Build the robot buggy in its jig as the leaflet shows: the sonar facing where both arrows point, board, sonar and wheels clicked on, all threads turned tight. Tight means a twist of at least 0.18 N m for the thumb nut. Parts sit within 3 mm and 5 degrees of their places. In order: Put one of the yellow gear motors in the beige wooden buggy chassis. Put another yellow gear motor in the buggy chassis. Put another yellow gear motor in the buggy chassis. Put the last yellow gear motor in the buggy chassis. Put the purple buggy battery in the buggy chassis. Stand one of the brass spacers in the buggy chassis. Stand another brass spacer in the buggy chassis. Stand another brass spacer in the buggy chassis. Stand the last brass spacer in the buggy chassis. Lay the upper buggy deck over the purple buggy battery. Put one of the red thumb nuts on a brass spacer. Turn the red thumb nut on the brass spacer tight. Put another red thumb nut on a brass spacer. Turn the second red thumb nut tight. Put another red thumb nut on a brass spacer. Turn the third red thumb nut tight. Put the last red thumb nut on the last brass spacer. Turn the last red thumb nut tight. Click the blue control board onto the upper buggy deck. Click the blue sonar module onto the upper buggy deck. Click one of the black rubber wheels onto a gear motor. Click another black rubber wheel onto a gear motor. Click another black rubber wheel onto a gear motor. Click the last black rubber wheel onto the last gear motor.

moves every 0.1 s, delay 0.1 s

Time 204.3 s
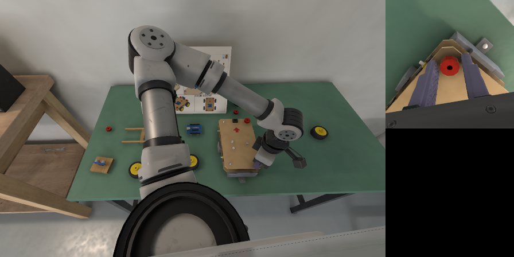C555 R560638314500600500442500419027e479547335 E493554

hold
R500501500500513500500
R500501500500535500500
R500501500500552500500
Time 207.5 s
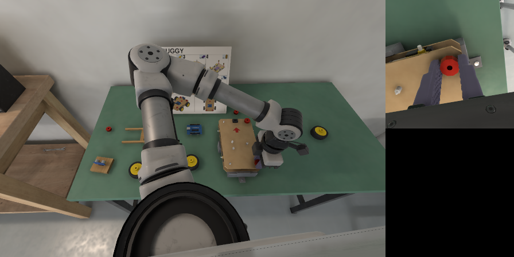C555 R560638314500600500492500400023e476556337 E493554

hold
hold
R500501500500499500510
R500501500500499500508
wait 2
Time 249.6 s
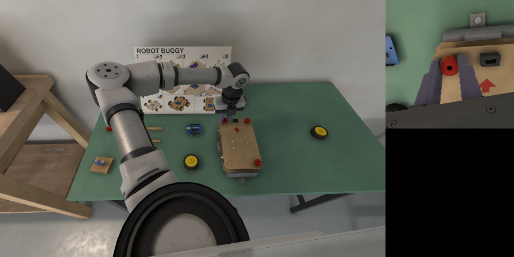C555 R535638362499600500600501505021e453562328 E493554

R500501500500560501500
R500501500500560500500
R500501500500547500500
R500501500500525500500
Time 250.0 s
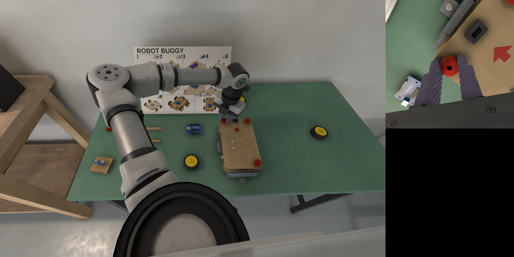C555 R535638362499600500572500430021e453563328 E493554

hold
hold
R501501500500500500490
hold
R501501500500500500510
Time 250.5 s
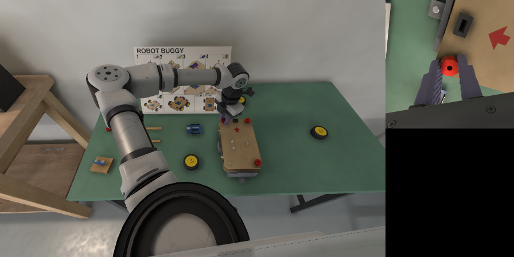C555 R535638362500600500554500416021e453564328 E493554

hold
hold
hold
hold
hold
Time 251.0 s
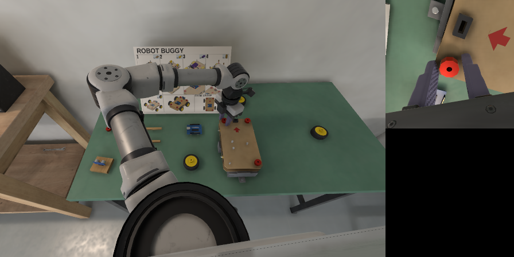C555 R535638362500600500554500416031e453564328 E493554

R499500500500496500500
R499500500500478500500
R500500500500457500500
R500500500500445500500e502500501
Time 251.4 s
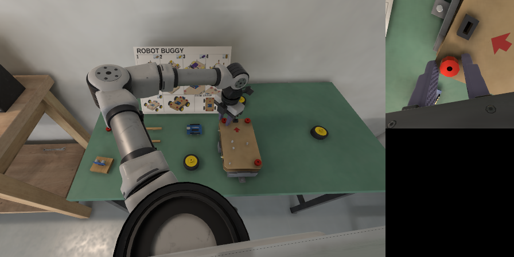C555 R535638362500600500569500427031e453564328 E493554

R500500500500443500500
R500500500500443500500
R500500500501443500500
R500500500501443500500
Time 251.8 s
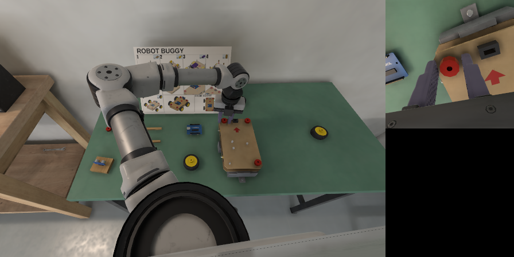C555 R535638362499600500600501497031e453563328 E493554

R500500500500442500500
R500500500500442500500
R500500500500443500500
R500500500501443500500
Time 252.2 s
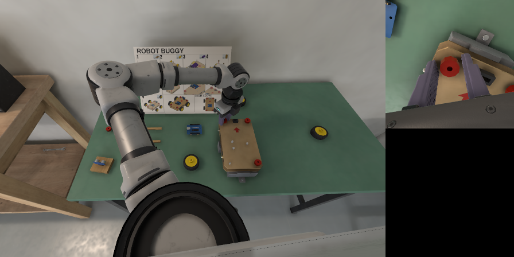C555 R535639362499600500572501569031e454562328 E493554

R500499500501443500500
R500500500501443500500
R500500499500443499500
R500500500500442499500e501499500
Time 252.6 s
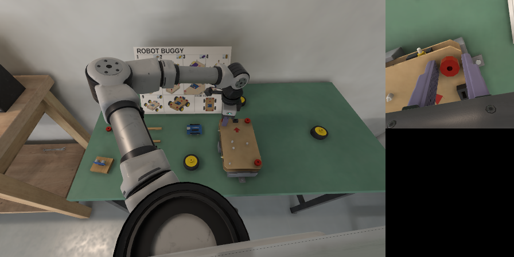C555 R535639362499600500502500600031e454560328 E493554

R500500500501442500500
R500500500501443500500
R500500500501443500500
R500500500500443500500
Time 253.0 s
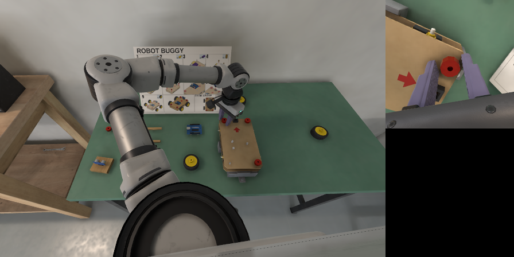C555 R535638362500600500430500572031e454558328 E493554

R500500500500443500500
R500500500500443500500
R500500500501442500500
R500500500501442500500
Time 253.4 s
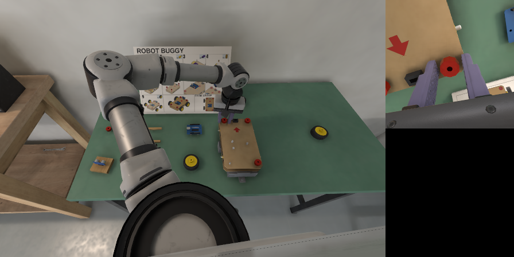C555 R535638362499600500400499501031e455556328 E493554

R500500500501443500500
R500499500500443500500
R500500500500446500500e501496500
R500500500500464500500
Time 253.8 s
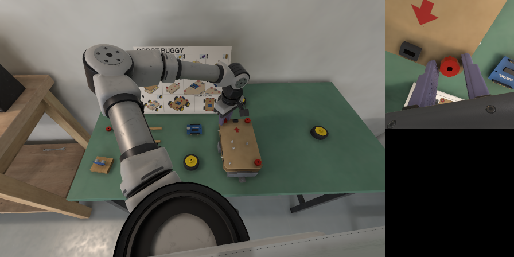C555 R535638362499600500429499430031e456552328 E493554

hold
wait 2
R500500500500500500482
hold
hold
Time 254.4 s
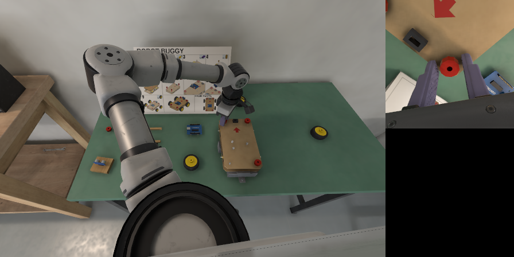C555 R535639362499600500446499416031e456552328 E493554

hold
hold
hold
R500500500500512500500
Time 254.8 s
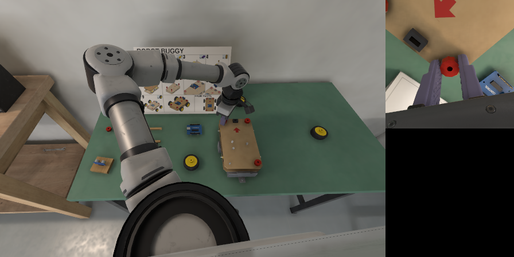C555 R535639362499600500446499416023e456552328 E493554

R500500500500534500500
R500500500500551500500
R500500500500558500500
R500500500499559500500
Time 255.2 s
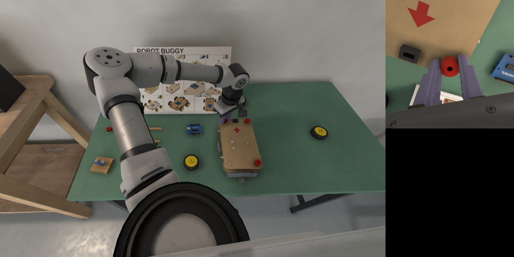C555 R535639362499600500413499451023e456554328 E493554

R500500500499559500500
R500500500499558500500
R500500500499559500500
R500500500499559500500
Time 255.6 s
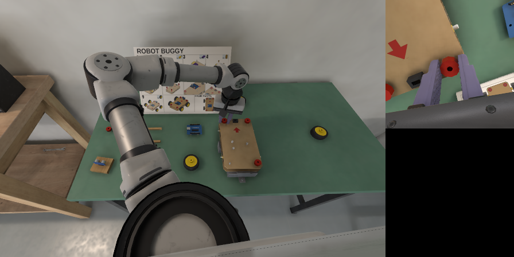C555 R535639362500600500404500529023e455556328 E493554

R500500500499559500500
R501500500499558499500
R501500500499559499500
R501501500499559499500
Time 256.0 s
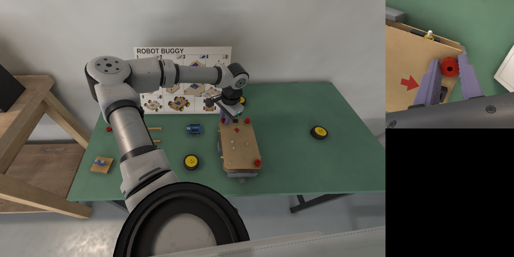C555 R535639362500600499455500589023e454559328 E493554

R500501500499559500500
R500501499499559500500
R500501499499559500500
R500501499499559500500
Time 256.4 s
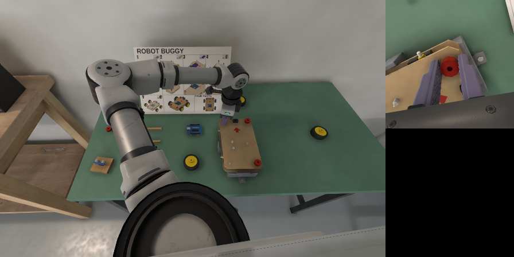C555 R535639362499600500533501594023e454561328 E493554

R500501499499559500500
R500500500499559500500
R500500500499559500500
R500500500499548500500
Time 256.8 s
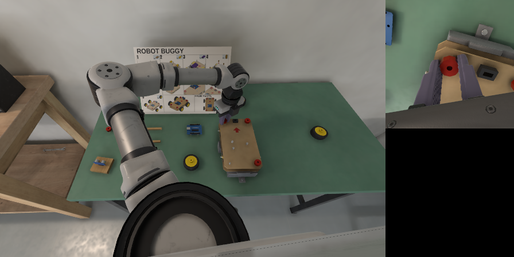C555 R535639362499600499591501541022e454562329 E493554

R500500500500527500500
hold
hold
hold
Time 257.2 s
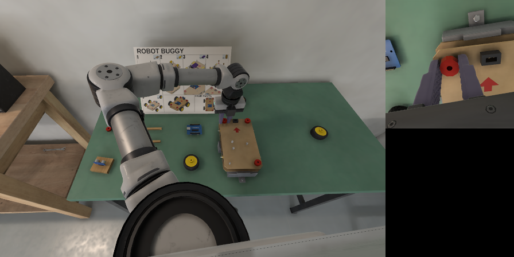C555 R535639362499600499600501510023e453563329 E493554

R500500500500514500500
R500500500500527500500
R500500500500535500500
R500500500500533501500e501505501
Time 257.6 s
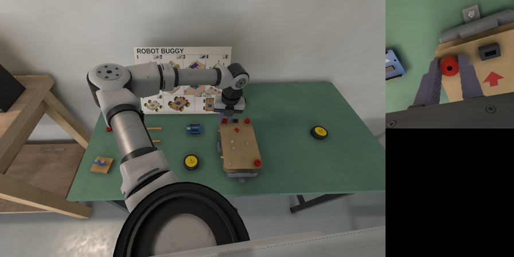C555 R535639362499600500599501487023e453563328 E493554

R500500500500521501500
R500500500499509500500
hold
R500500500500501500500
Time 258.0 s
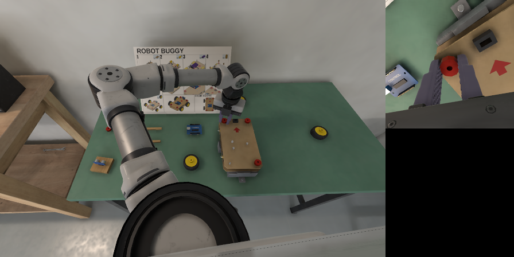C555 R535639362499600499593501463022e453564329 E493554

hold
hold
R500500500500500500516
hold
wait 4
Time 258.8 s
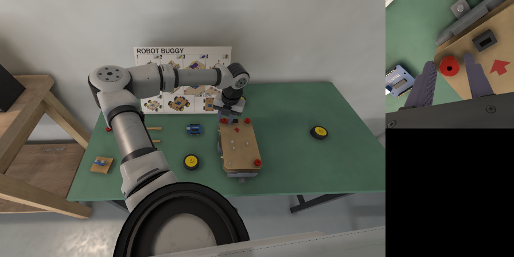C555 R535639362499600499593501463038e453564329 E493554

R500498500
R500493500
R498485500
R495478500500498500500
R486476500500494500500
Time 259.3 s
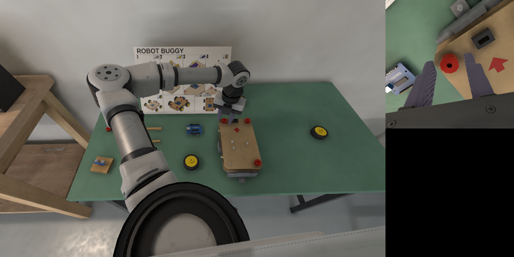C555 R535636362499600499593501463038e453563328 E493554

R475480500500489500500
R460486500500483500500
R449491500500478500500
R441493500500475500500
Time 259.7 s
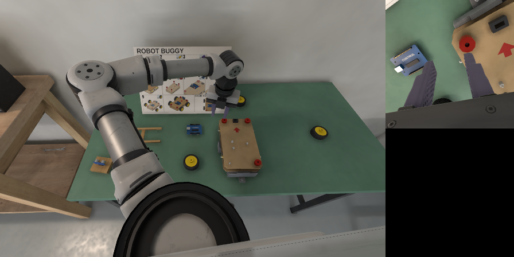C555 R525628362499600499597501476038e446558323 E493554

R439495500500474500500
R439497500500473500500
R439498501500473500500
R438499501500473501500
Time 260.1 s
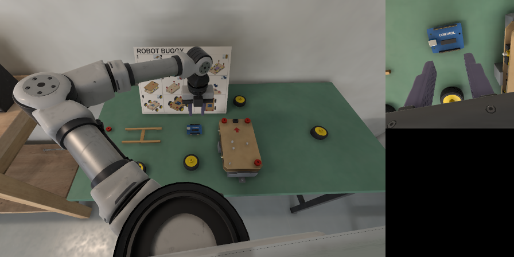C555 R502626362500600500599500511038e431556308 E493554

R438501501500474501500
R438503500500474500500
R438504500500474500500
R438505500500473500500
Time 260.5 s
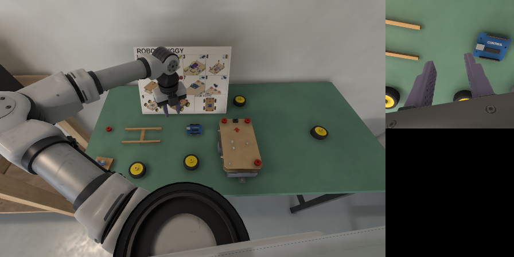C555 R477626362500600499589501546038e421555293 E493554

R439507500500473501500
R439509500500473501500
R439510500500474501500
R438511501500474500500
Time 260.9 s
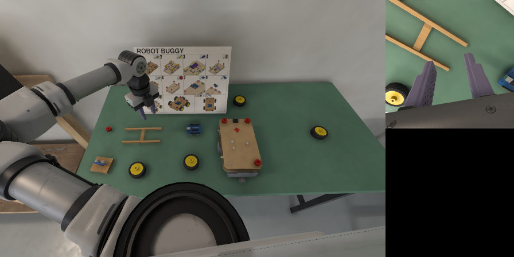C555 R453629362500600499566501575038e415556282 E493554

R438513501501474500500
R438515500501473500500
R439516500500474501500
R442516500500475501500
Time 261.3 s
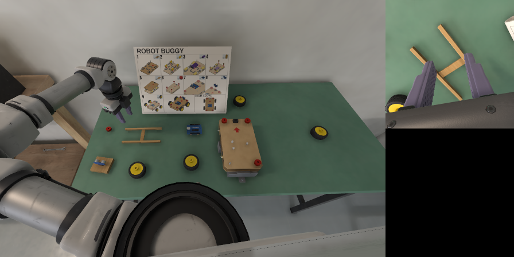C555 R428634362501600500534500594038e412559275 E493554

R449515500500478501500
R460513500500483500500
R473508500501489500500
R486505500501494500500
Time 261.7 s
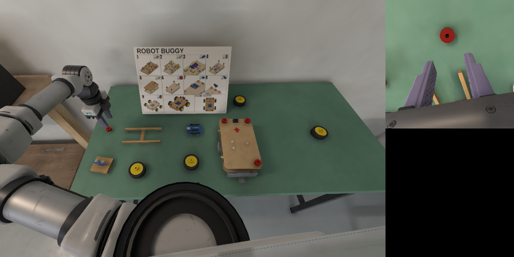C555 R407640362501600499504501600038e412564274 E493554

R494502500500497501500
hold
hold
hold
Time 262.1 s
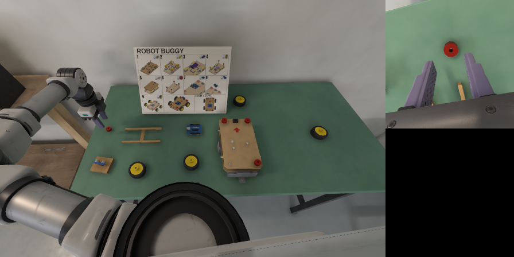C555 R403641362500600499498501600038e412565275 E493554

R501504500500500500497
R501509501
R501518501
R500524501501500500500
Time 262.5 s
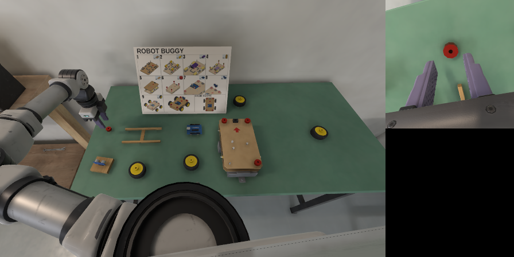C555 R404643362500600499498501600035e412566275 E493554

R500527500
R500523500
R501516500
R500510500
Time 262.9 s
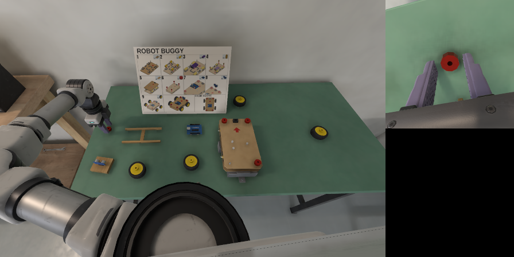C555 R404653363501600500498500600035e412571276 E493554

R500505500
hold
R500500500
hold
hold
R500500500500500500479
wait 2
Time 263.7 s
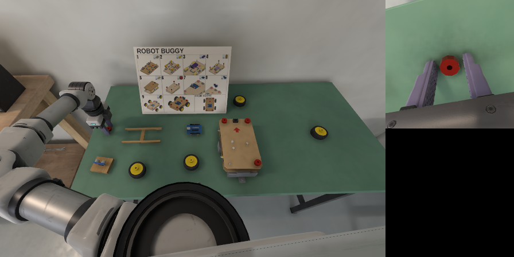C555 R404655363500600500498500600035e412572276 E493554

hold
hold
hold
R500497500
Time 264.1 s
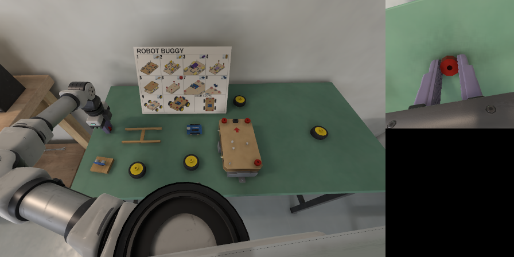C555 R404655363500600500498500600021e412572276 E493554

R500493500500500500490
R501485500
R502476499500499500500
R508471497500495500500
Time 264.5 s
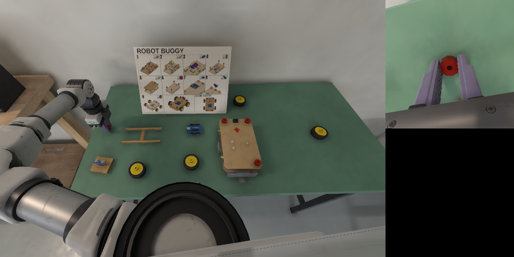C555 R404651363500600500498500600021e411571276 E493554

R518473493500489500500
R531478489500482500500
R543481484500475500500
R552483481500470499500
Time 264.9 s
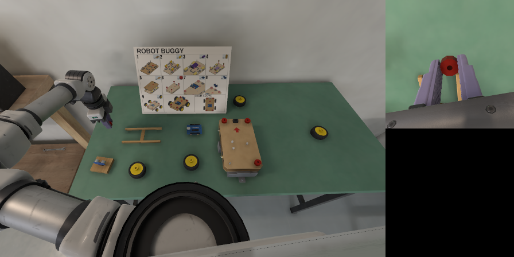C555 R413641359500600500480500598021e411563272 E493554

R556485479500467499500
R558486479500466499500
R558487478500466499500
R558488479500466499500
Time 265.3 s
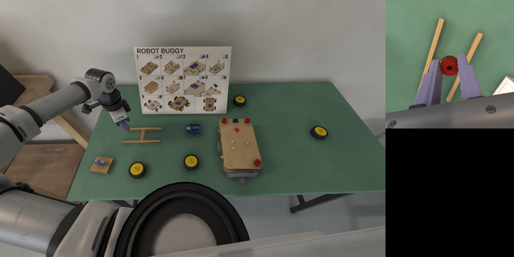C555 R435635351499600501439499579021e411554267 E493554

R558490479500466499500
R558491479499466499500
R559492478499465499500e506488511
R559493478500465499500e502502512
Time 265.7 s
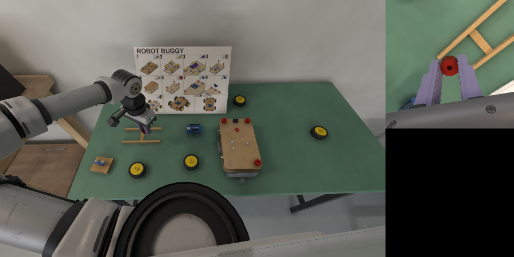C555 R457630342499600500410499543021e414546268 E493554

R558495479500466499500e503504517
R557496479500466499500e507497523
R557497479500466499500e509500529
R558499478500465500500e509507535
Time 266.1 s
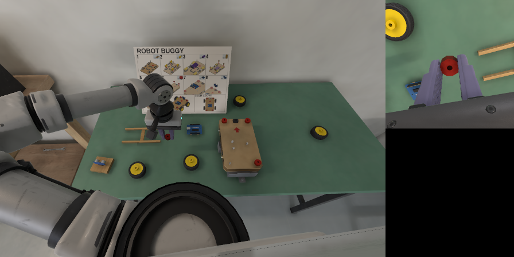C555 R480628334500600500400500498021e416545274 E493554

R558501479499465499500e516505542
R558502479499465499500e523495546
R558502479500466500500e530491550
R558504478500466500500e535497553
